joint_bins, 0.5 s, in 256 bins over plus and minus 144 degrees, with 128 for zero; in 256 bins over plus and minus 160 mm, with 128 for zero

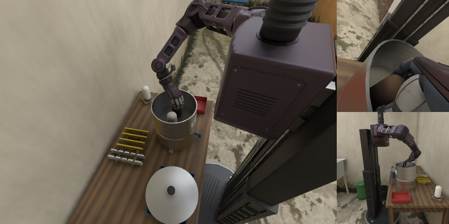R joints 87 37 -126 100 123 -63 -115, 344 -125 223, 0 0 -100, -93 36 0, 56, tips 13 5 105, 18 73 106, 3 74 106, -11 74 102, -23 74 92. Torso joints 839. Base. Camera 70 342 810, 37 -52 -77, -87 -49 -8

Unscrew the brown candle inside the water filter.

126 142 128 141 114 155 173 175 128 128 128 128 128 128 128 128 128 128 128 128 128 128 128 127 128 128 128
